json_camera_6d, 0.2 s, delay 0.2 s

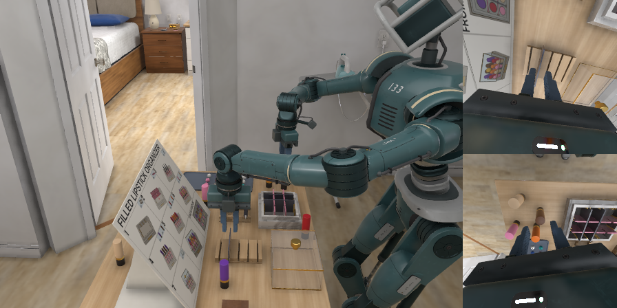R 185 19 1350, 1 90 45, 20 44 -88, 42. L -4 198 1060, 1 90 45, 100 1 -6, 19. Base. Camera 736, -1 -90 -44
{"right": {"position": [0.185, 0.019, 1.350], "rotation": [0.981, -0.092, 0.172, 0.195, 0.436, -0.878], "gripper": 0.042}, "left": {"position": [-0.004, 0.198, 1.060], "rotation": [0.057, -0.445, 0.894, 0.998, 0.014, -0.057], "gripper": 0.019}, "base": [0.000, 0.000, 0.000]}

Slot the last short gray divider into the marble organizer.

{"right": {"position": [0.185, 0.019, 1.350], "rotation": [0.981, -0.092, 0.174, 0.196, 0.434, -0.879], "gripper": 0.042}, "left": {"position": [-0.005, 0.211, 1.064], "rotation": [0.057, -0.445, 0.894, 0.998, 0.014, -0.057], "gripper": 0.019}, "base": [0.000, 0.000, 0.000]}
